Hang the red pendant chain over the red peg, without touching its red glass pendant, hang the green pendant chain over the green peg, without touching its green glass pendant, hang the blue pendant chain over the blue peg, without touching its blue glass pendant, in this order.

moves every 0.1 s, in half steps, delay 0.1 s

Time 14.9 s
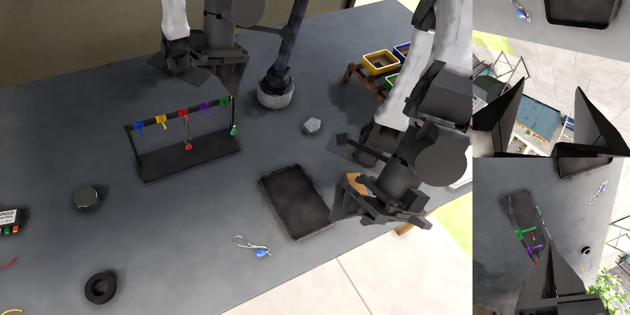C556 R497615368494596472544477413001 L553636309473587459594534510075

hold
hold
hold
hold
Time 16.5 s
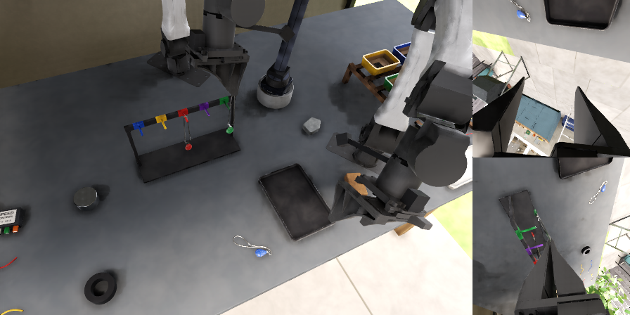C556 R497615368494596472544478413001 L553636309473587459594534510075

R500498513
R497498517
R496498520
R493502526
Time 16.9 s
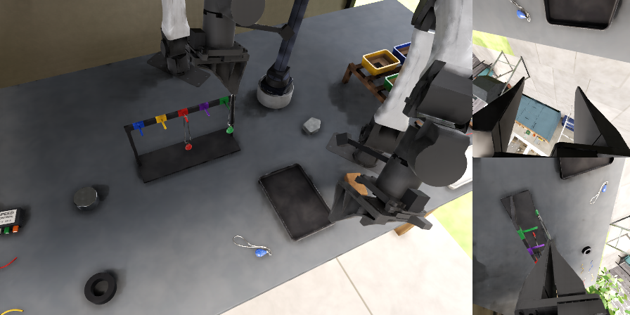C556 R497615370494596472544478413001 L553636309473587459594534510075

R489506528
R488514526501500502500
R494520519502500504500
R497530512503500505500
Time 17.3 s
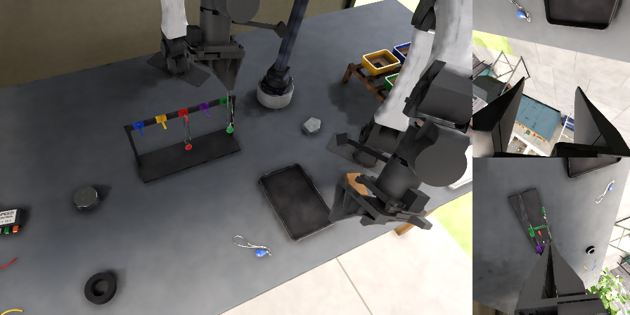C556 R495617374493596474544479413001 L553636309473587459594534510075

R501538506504502509500
R498538501507502510500
R498534496507500510500
R498532496507500510500
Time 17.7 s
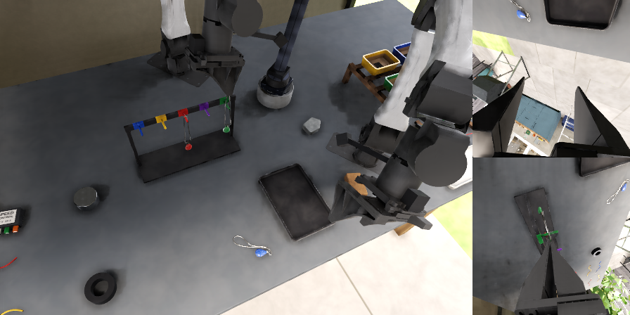C556 R494623375488597477545485412001 L553636309473587459594534510075

R496528497506500508500
hold
R500512500
hold
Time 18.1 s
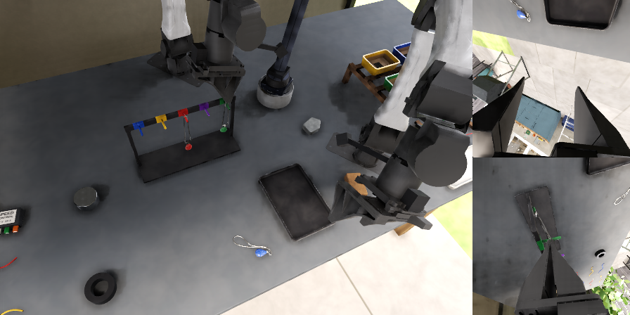C556 R494627375484597479545489412001 L553636309473587459594534510075

hold
hold
hold
hold
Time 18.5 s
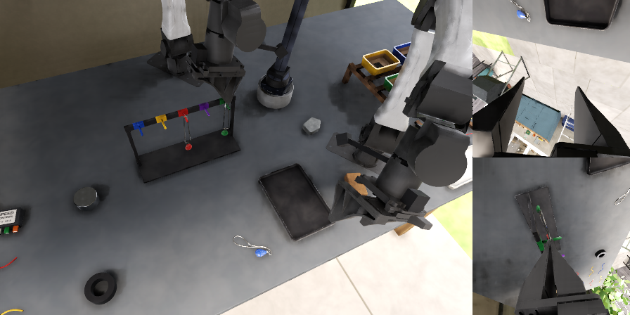C556 R494627375484597480545489412001 L553636309473587459594534510075

hold
hold
hold
hold
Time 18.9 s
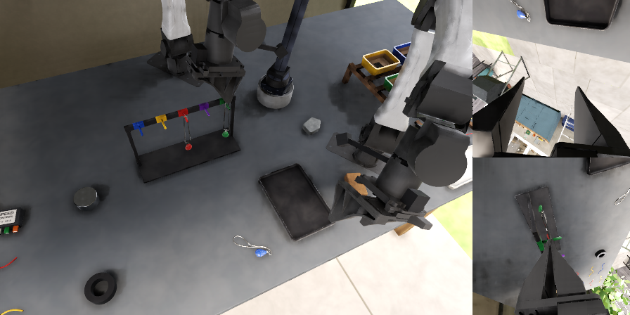C556 R494627375484597480545489412001 L553636309473587459594534510075

hold
hold
hold
hold
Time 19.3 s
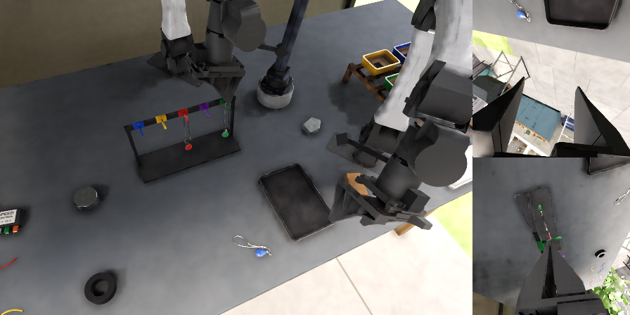C556 R494627375484597480545489412001 L553636309473587459594534510075

hold
hold
hold
hold
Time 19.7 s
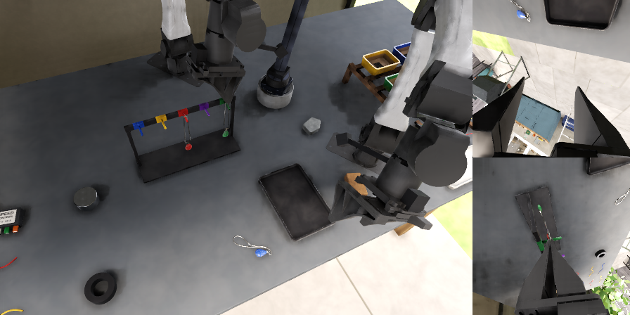C556 R494627375484597480545489412001 L553636309473587459594534510075

hold
hold
R499508498501500502512
hold
